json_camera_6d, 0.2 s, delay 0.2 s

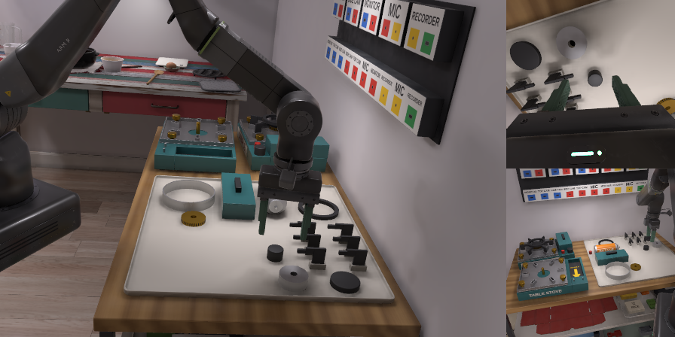R 57 116 904, -10 91 40, -99 -12 4, 68. Base. Camera 532, 10 -92 -39
{"arm": {"position": [0.057, 0.116, 0.904], "rotation": [-0.087, 0.388, -0.918, -0.991, -0.124, 0.042], "gripper": 0.068}, "base": [0.000, 0.000, 0.000]}

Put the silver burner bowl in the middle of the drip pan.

{"arm": {"position": [0.080, 0.161, 0.860], "rotation": [-0.087, 0.383, -0.919, -0.992, -0.122, 0.044], "gripper": 0.068}, "base": [0.000, 0.000, 0.000]}
